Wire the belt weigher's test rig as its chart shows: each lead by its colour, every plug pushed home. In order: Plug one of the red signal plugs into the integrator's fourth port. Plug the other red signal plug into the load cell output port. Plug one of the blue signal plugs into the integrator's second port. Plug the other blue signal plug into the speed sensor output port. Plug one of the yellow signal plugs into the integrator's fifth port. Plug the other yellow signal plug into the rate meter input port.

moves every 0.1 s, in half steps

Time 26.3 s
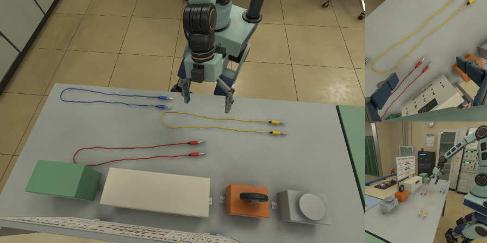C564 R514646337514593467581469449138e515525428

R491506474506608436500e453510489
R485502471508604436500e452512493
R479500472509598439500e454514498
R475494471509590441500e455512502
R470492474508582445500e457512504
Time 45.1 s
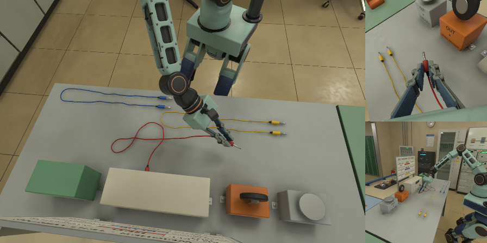C564 R533662313561571466449502414013e474556402

R567500488501536506500
R569498488501536504500
R571498489499536504500
R569500488498536502500
R569500488496536501500
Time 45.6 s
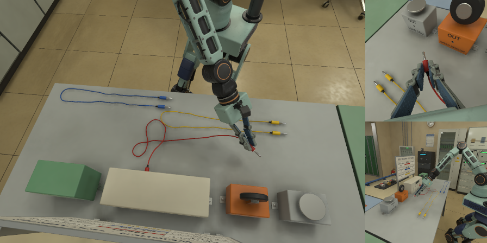C564 R552662309544573447423500436013e484550400

R569500488494536499500
R569500488492536499500
R568498486492534497500e524536447
R570498486492534497500e543534443
R568500486491534496500e556536439
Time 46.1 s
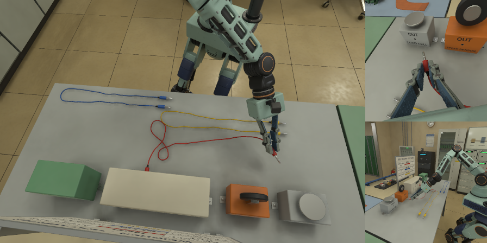C564 R571662306525568431406499465013e490558387

R564502485491534496500e566538439
R564506481491534496500
R561512477492534499500
R560520472494534499500
R554532463496532499500
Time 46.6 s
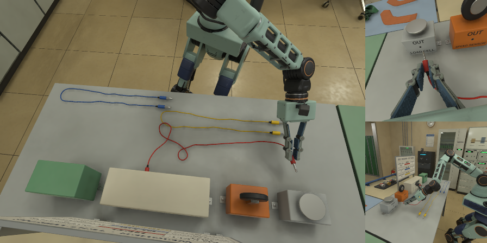C564 R588665300503563422400501496013e512570371

R545540455496528499500
R530540457496520499500
R516534466498512500500
R504520480
hold
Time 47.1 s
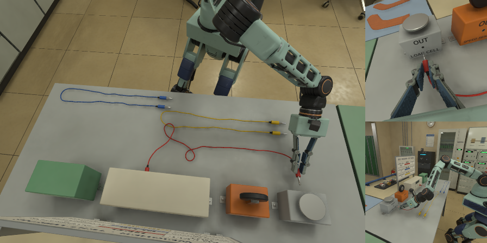C564 R594673291493562422401501510013e528583365

R498500498
hold
R500500498
R498498489
R496498477
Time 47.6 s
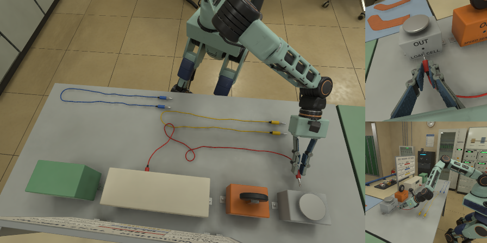C564 R594673289493562422400501510013e528583365

R496500475
R498500477
R497500481
R497500483
R494500475
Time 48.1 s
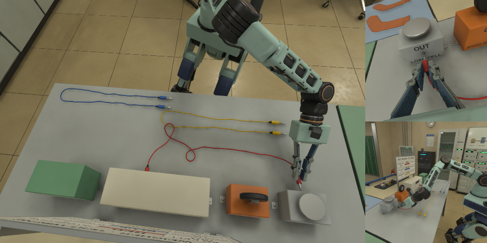C564 R593673285493562422400501510013e528584364

R493498460
R489494447
R487488437
R487484437
R487482451
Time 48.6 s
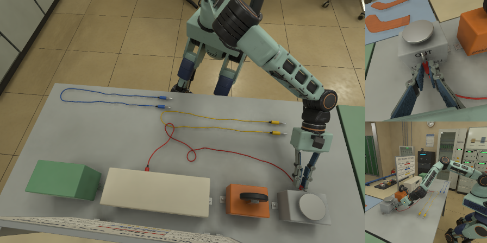C564 R592673277493562422400501510014e528586364

R489490474494502501500
hold
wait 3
R498498491
R501500496500500500511
R500500498
